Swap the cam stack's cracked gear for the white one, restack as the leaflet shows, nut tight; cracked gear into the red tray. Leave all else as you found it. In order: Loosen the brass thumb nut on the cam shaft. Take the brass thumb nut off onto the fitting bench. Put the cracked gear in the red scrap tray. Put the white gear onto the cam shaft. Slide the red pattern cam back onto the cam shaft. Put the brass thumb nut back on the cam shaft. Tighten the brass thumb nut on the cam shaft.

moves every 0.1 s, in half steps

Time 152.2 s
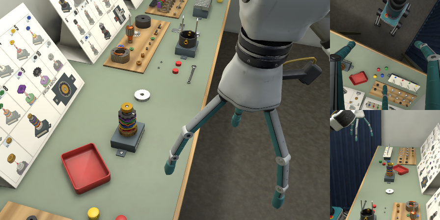C543 R529598325500600500468500405175t500404700i583548700m417548700e553541412

hold
hold
hold
hold
hold
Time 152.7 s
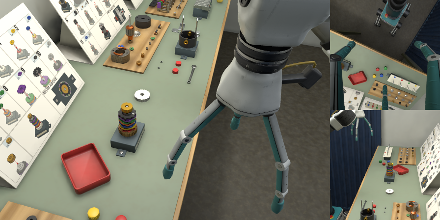C543 R529598324500600500468500405175t500404700i583548700m417548700e552540410

R496500508500504500500t500504500i497498500m503498500
R487502520500510500500t500509500i492495500m508495500
R471508543500518500500t500512500i490494500m510494500
R454512565500528500500t500511500i490495500m510495500
R439516586500536500500t500511500i490495500m510495500
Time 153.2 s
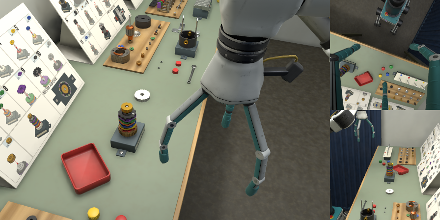C543 R523599331500600500458500409149t500419700i570540700m430541700e554542415

R431518598500542500500t500511500i491495500m509495500
R429520606502544500500t500511500i491494500m509494500e528530557
R429520608502546500500t500511500i491494500m509494500e529526551
R427520608502544502500t500511500i490494500m509494500e529524547
R427520606502546502500t500511500i490495500m510495500
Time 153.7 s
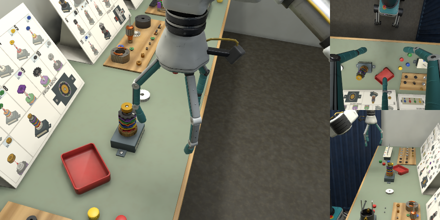C543 R508604353501600499432500427112t500439700i554531700m445531700e559548426

R427522606502546502500t500511500i490495500m510495500
R427524606502546502500t500511500i490494500m510495500
R427530606502546500500t500512500i490494500m510494500
R429534606502544500500t500512500i490494500m510494500
R433536598502542500500t500505500i491495500m509494500e505526518
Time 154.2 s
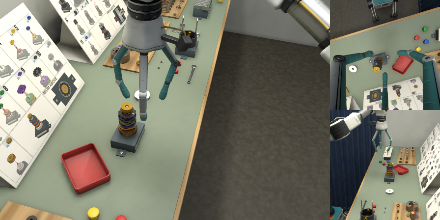C543 R492610375501600500412501453074t500458700i538522700m462522700e561554432

R441536588502538502500t500505500i496497500m504497500
R454528567502530502500i498499499m502499499
R469520545502522502500t500509498i491495498m509495498
R483510524t500501500i499500500m501499500
Rt500498500m499501501
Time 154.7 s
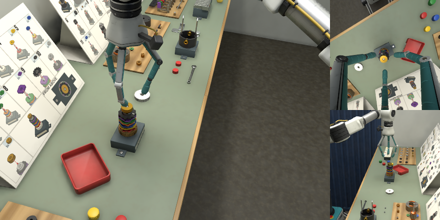C543 R484615387501600500405500469058t500465699i530517699m470517699e561558434

hold
hold
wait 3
R502496494
R502496492
hold
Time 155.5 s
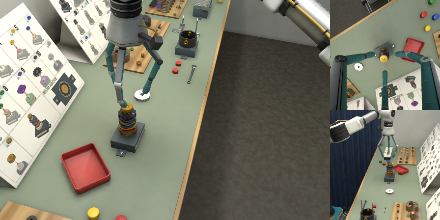C543 R484615387500600500405500469065t500461699i534520699m467519700e561558434

R502496494
hold
hold
R500504500500502500500t500505500i495497500m505497500
R498516504500504500500t500511500i490494500m510494500
R496534510500508500500t500512500i490494500m511494500
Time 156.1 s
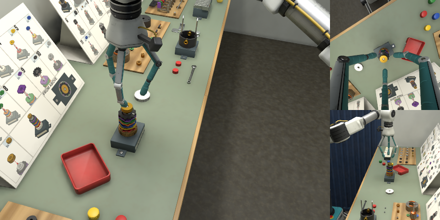C543 R483616387500600500404500471048t500470699i526515700m474515700e561558434

R494548516500510500500t500503500i496498499m504497499
R494556516500512500500t500508498i489494497m511494497
R494560514500512500500t500501500i499499500m502499500
R496552508500510500500t500506499i493496499m507496499
R498538502500508500500t500499501i503501501m496502501e502516508
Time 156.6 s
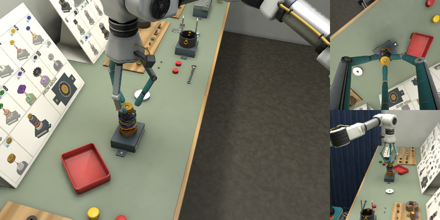C543 R482628391500600500402500478029t500478698i518510698m483510698e561564436

R500520498t500499501i503501501
Rm496503501
Ri501501501m499501501
R502498498
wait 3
R500498496500496500500t500503500i497498500m503498500
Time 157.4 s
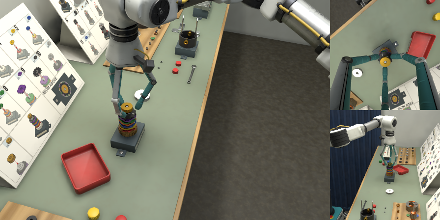C543 R482630391500600500402500480037t500475700i521512700m478513700e561564437

R500498496500490500500t500505500i495497500m505497500
R500498496500484500500t500505500i495497500m505497500
R502498498500480502500t500503499i496498498m505497498
R502496498500476502500t500507497i490494496m511494496
R502496498500474500500t500511496i485491494m516491494
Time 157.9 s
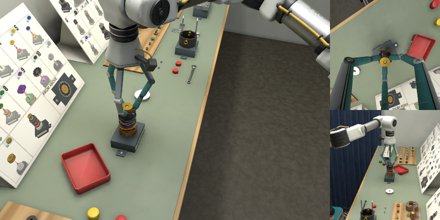C543 R482630391500600500404500471027t500481699i517510699m482510700e561565437

R502496498500468500500m516492494
R502496496502462500500i487491495
R502496498502452500500m517494494
R502496498500440500500e498504500
R502496498500424500500
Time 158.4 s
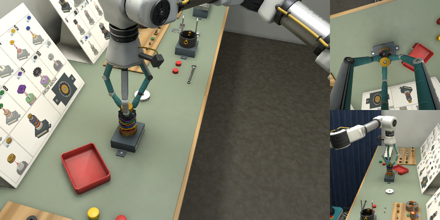C543 R482630391500600500418500443025t500482698i516509699m482509699e561567437

R502496496500408500500
R502496496500388500500
R500496496500372500500e496518502
R502496496500362500500
R502496496500358500500t500511497i484491494m519493494
